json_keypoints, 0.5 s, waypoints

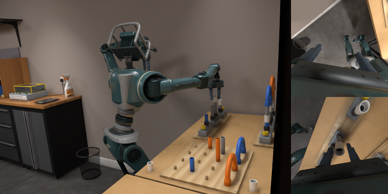R 618 -119 187, 0 -1 -100, 96 -28 0, 45. L 302 269 412, 0 -1 -100, -27 -96 1, 110. Base. Camera -625 -1344 585, 48 85 -21, 86 -50 -8
{"right": {"points": [618.3, -118.0, 306.7, 587.0, -109.9, 186.6, 649.3, -128.4, 186.7]}, "left": {"points": [302.0, 270.3, 531.9, 284.2, 206.9, 412.3, 319.6, 332.0, 411.4]}, "base": [0.0, 0.0, 0.000]}

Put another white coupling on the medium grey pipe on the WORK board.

{"right": {"points": [597.6, -146.3, 340.9, 567.0, -138.8, 220.6, 629.3, -157.4, 221.2]}, "left": {"points": [301.7, 270.4, 531.8, 283.9, 207.1, 412.3, 319.3, 332.2, 411.4]}, "base": [0.1, 0.1, 0.000]}
